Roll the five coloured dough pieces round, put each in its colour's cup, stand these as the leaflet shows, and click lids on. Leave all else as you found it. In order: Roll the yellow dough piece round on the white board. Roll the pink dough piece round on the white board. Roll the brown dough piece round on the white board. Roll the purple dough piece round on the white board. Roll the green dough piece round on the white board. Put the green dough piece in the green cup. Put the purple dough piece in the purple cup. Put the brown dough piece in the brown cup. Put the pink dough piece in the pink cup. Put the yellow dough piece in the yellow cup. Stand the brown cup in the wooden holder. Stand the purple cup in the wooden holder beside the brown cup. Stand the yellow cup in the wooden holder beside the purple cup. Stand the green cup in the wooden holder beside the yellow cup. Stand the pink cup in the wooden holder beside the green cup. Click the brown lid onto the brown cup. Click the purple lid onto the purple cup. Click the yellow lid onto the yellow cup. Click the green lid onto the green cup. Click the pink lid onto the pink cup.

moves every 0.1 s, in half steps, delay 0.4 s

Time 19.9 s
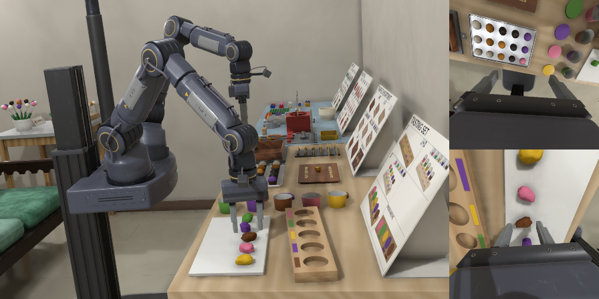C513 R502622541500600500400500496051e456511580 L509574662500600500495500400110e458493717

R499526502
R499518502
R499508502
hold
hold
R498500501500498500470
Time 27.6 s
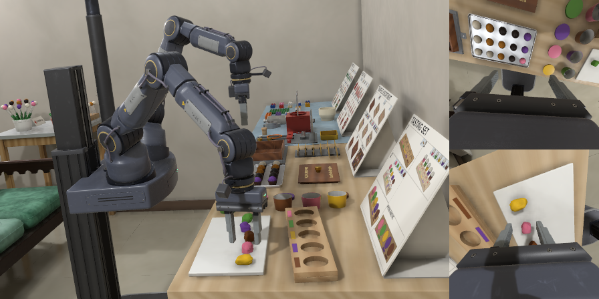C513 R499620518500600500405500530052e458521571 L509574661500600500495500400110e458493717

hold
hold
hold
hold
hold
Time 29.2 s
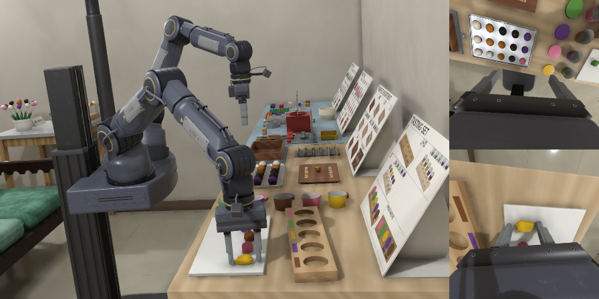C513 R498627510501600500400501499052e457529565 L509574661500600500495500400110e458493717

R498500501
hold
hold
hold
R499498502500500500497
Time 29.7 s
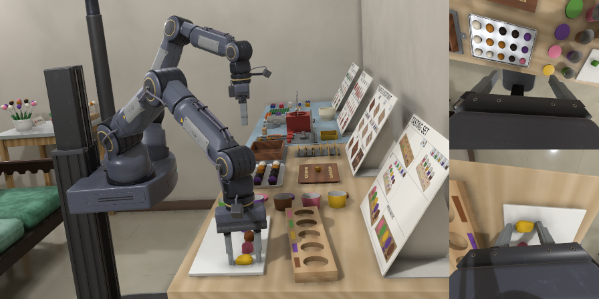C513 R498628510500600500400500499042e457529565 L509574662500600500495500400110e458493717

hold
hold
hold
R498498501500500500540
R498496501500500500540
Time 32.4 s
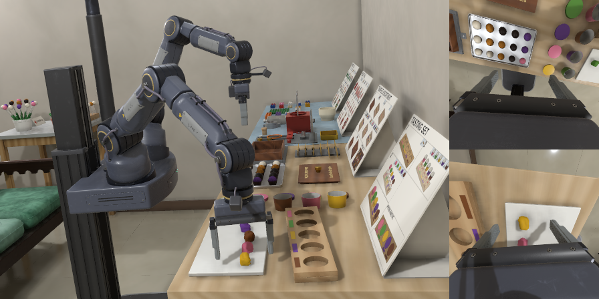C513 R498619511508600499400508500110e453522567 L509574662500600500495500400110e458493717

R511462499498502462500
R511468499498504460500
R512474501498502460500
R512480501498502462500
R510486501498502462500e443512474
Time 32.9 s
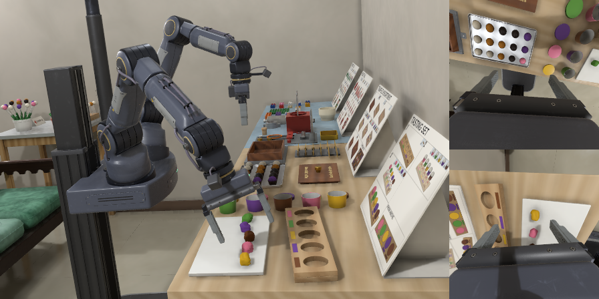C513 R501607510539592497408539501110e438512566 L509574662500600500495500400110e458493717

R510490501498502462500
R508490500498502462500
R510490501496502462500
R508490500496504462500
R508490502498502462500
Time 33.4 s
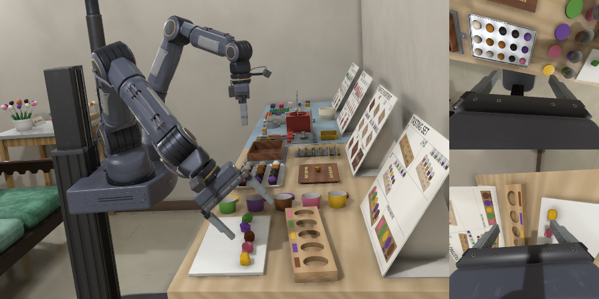C513 R505602510569573494427569502110e423513561 L509574662500600500495500400110e458493717

R506488500498502462500
R506488500496502460500
R504488501496502462500
R504488501498502462500
R502488501498502462500
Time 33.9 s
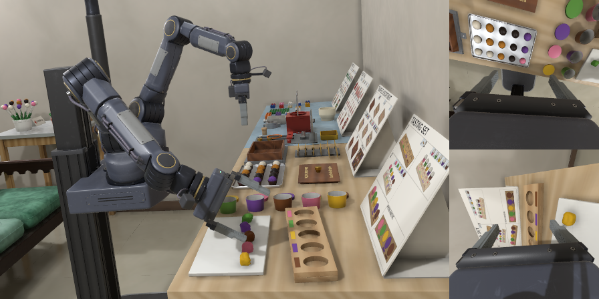C513 R508600510589544491456590502110e407525552 L509574662500600500495500400110e458493717

R500488500496502460500
R498488501498502468500
R498494501498502485500
hold
R499498504500500500500
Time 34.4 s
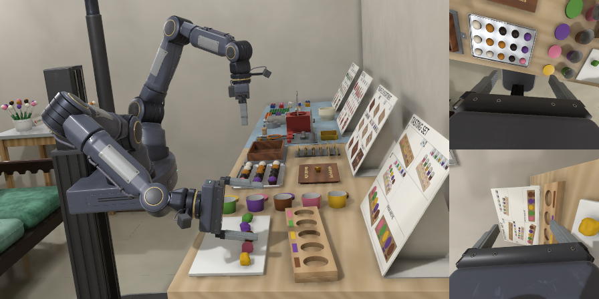C513 R509597509599510488490599501110e396545545 L509574662500600500495500400110e458493717

hold
hold
R516520500
R534542497
R528542497
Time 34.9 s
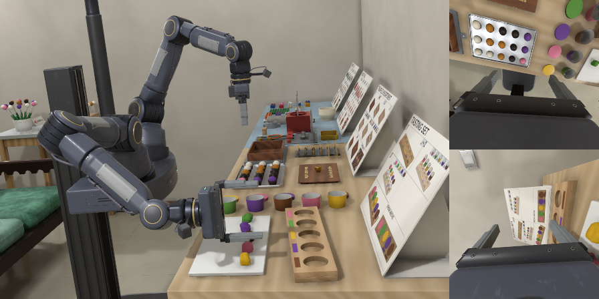C513 R509597509599500487500600500110e395549545 L509574662500600500495500400110e458493717

R515530500
R514514504
R526506505
R546500500
R559498495
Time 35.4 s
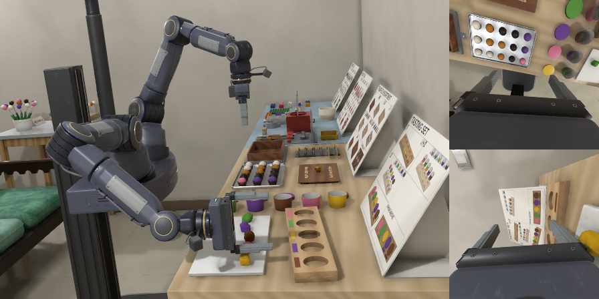C513 R515605508599500487500600500110e400557542 L509574661500600500495500400110e458493717

R541498488
R509496484
R466496487
R435496495
R417498507
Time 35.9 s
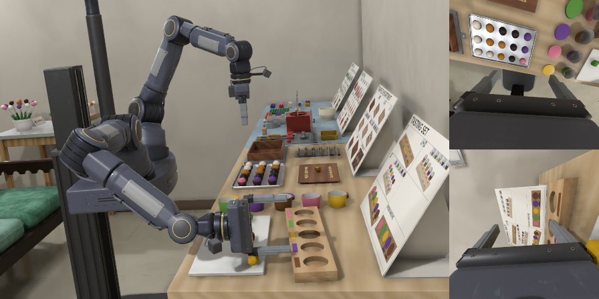C513 R526606507599500488500600500110e409561541 L509574662500600500495500400110e458493717

R419498517
R437496524
R465496528
R506496524
R541498515
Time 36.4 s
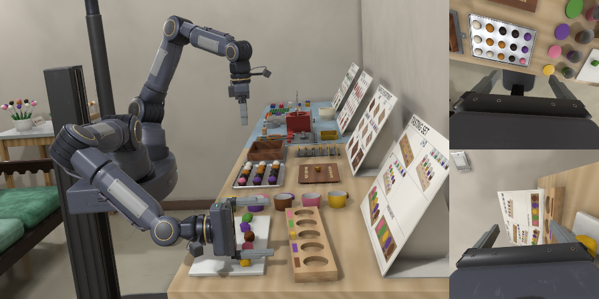C513 R510606506599500487500600500110e398557543 L509574661500600500495500400110e458493717

R569498506
R582498495
R576496486
R560496479
R523498477
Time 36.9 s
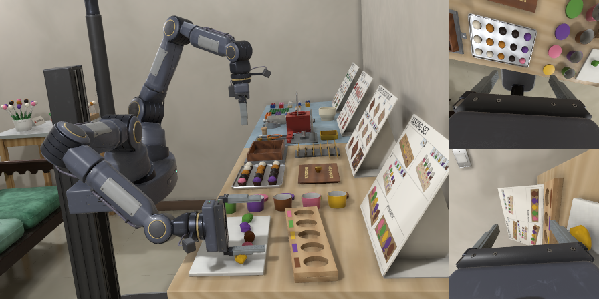C513 R514606511599500487500600500110e399558542 L509574662500600500495500400110e458493717

R484498481
R447496490
R421496499
R410496511
R412496520
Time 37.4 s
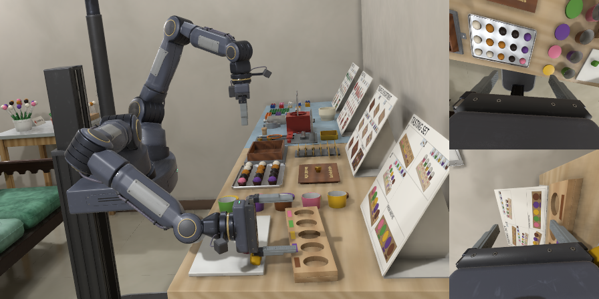C513 R525606506599500487500600500110e409560541 L509574661500600500495500400110e458493717

R437498526
R467498528e467496508
R510496523
R543498516
R572498503
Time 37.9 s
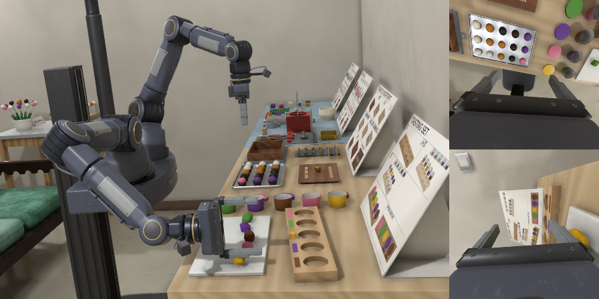C513 R505605508599500487500600500110e394554544 L509574662500600500495500400110e458493717

R579498492
R568496485
R545496479
R510496478
R474498482
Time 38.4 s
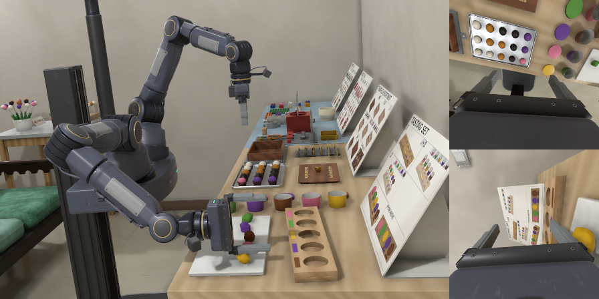C513 R518605510599500487500600500110e401559542 L509574661500600500495500400110e458493717

R438498491
R418498503
R413496514
R423496523
R453496527
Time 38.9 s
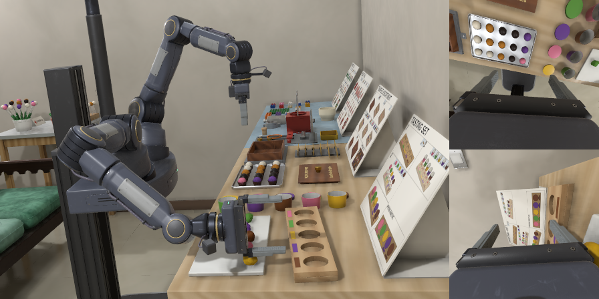C513 R517605505599500487500600500110e403558542 L509574661500600500495500400110e458493717

R484498527
R528498520
R559498510
R581498499
R588496489
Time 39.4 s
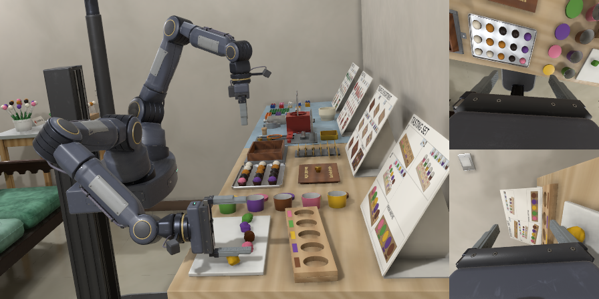C513 R502605511599500487500600500110e391553545 L509574662500600500495500400110e458493717

R572496480
R548498478
R506498479
R471496484
R438496493
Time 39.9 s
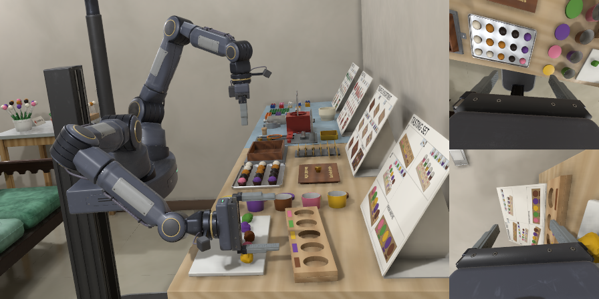C513 R522605509599500488500600500110e405559542 L509574661500600500495500400110e458493717

R420498505
R421498516
R437498524
R468496525
R502496523
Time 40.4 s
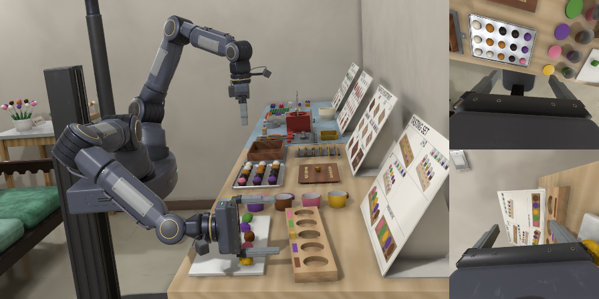C513 R513605506599500487500600500110e400556542 L509574661500600500495500400110e458493717

R541498515
R573498507
R588498497
R587496486
R562498479
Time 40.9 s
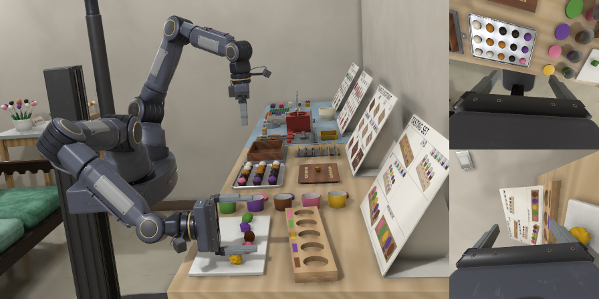C513 R508605511599500487500600500110e395555543 L509574662500600500495500400110e458493717

R535496476
R491498479
R456496488
R426498499
R414498510
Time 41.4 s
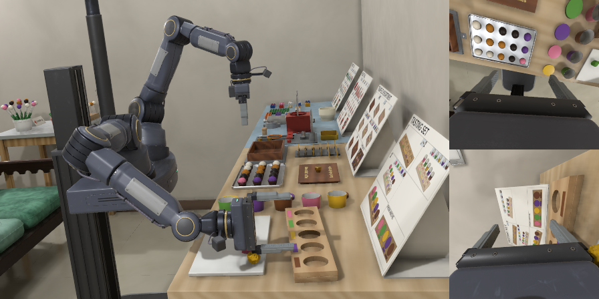C513 R527605507599500487500600500110e410560541 L509574661500600500495500400110e458493717

R416496519
R434496523e445490510
R464498517e467494508
R488498507
hold
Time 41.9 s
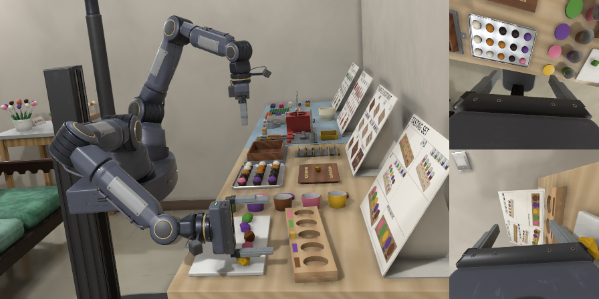C513 R510605507599500487500600500110e398555543 L509574662500600500495500400110e458493717

hold
R498480501
R497464503
R493458504
R486464505
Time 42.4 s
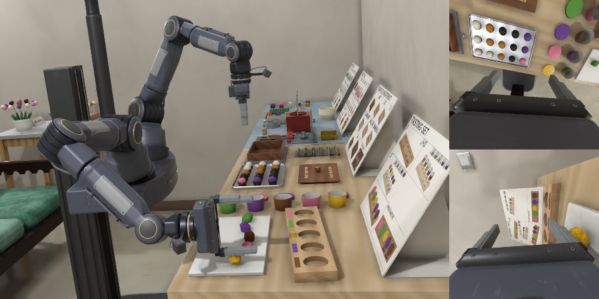C513 R505605509599500487500600500110e394554544 L509574662500600500495500400110e458493717

R489476503
hold
hold
hold
hold
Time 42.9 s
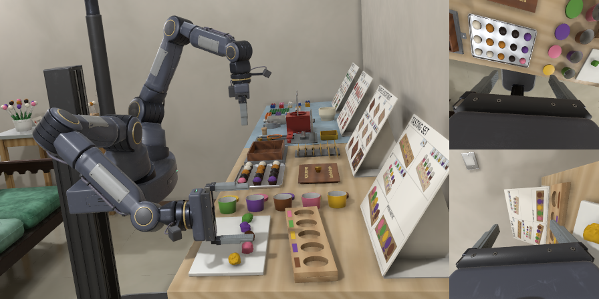C513 R503597509599500487500600500110e392547546 L509574662500600500495500400110e458493717

R528502535
R554510567
R559522574
R546532560
R529534537
R515530514
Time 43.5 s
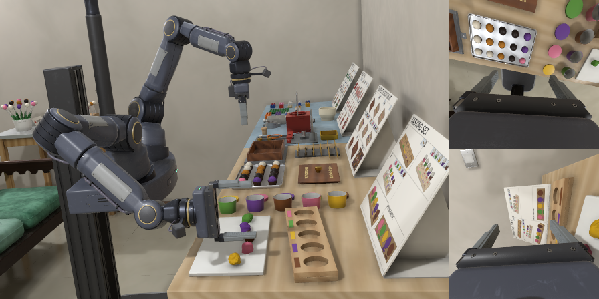C513 R509598516599500487500600500110e393550545 L509574662500600500495500400110e458493717

R514516504
R526504505
R546498500
R558498493
R542498489
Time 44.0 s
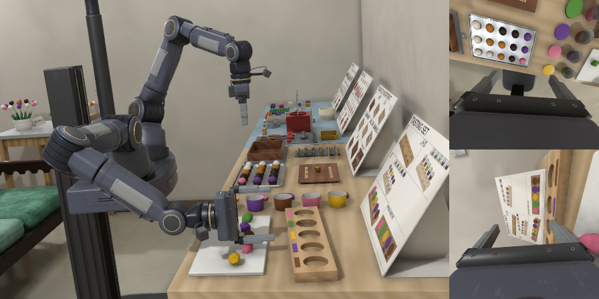C513 R518606524599500487500600500110e397559543 L509574661500600500495500400110e458493717

R508498486
R466496487
R435496495
R417498507e437482510
R417498517
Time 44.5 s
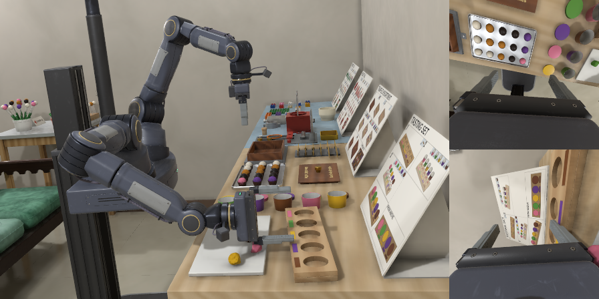C513 R528606522599500487500600500110e406562541 L509574661500600500495500400110e458493717

R440496523
R468498527
R506498524
R539498517
R569496506
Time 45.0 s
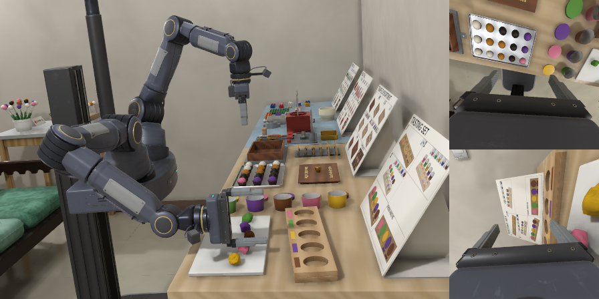C513 R509606523599500487500600500110e391557544 L509574662500600500495500400110e458493717

R582496495
R576498486
R558496478
R522496479
R486496482
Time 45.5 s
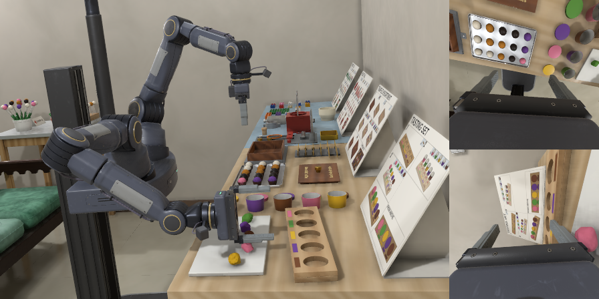C513 R521606526599500487500600500110e399561542 L509574662500600500495500400110e458493716

R447496488
R421498499
R410498513e432478513
R414498520e434482515
R439496525
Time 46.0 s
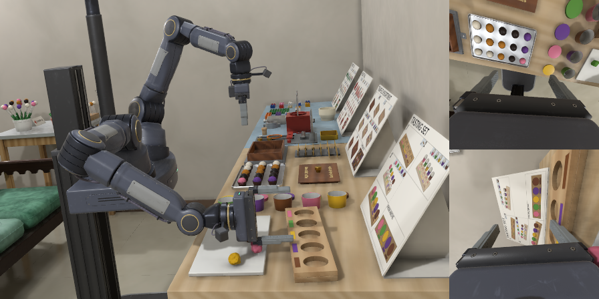C513 R524605521599500487500600500110e403560542 L509574661500600500495500400110e458493717

R469498529
R510498523
R544498514
R570496502
R581496493
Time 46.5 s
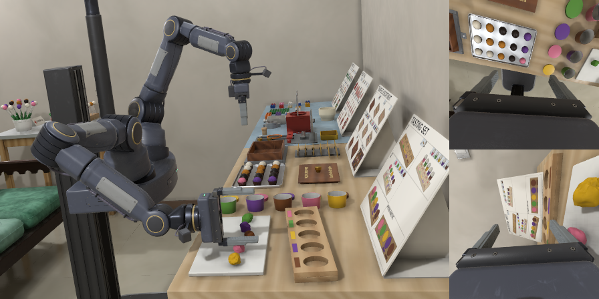C513 R506605526599500487500600500110e389556545 L509574662500600500495500400110e458493717

R571496484
R547498480
R508498479
R474498482
R440496492
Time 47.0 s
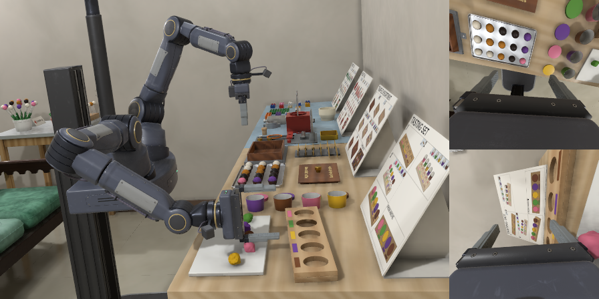C513 R523605525599500488500600500110e401561542 L509574661500600500495500400110e458493717

R417498502
R413498514
R423498523e444482516
R453496527e459494512
R487496525
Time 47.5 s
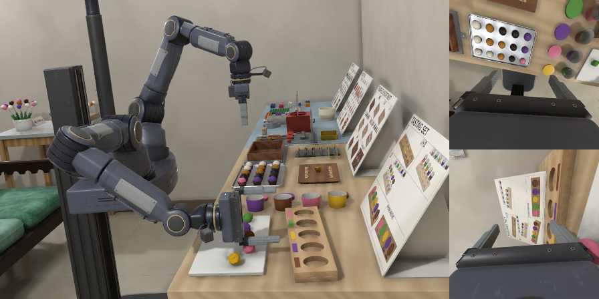C513 R514605521599500487500600500110e396557543 L509574661500600500495500400110e458493717

R528498520
R559498510
R581498499
R586498488
R574496481
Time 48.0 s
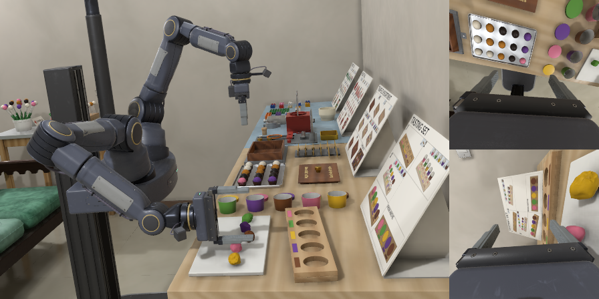C513 R506605527599500487500600500110e388556545 L509574662500600500495500400110e458493717

R546496477
R506498479
R471498484
R438496493
R420496505
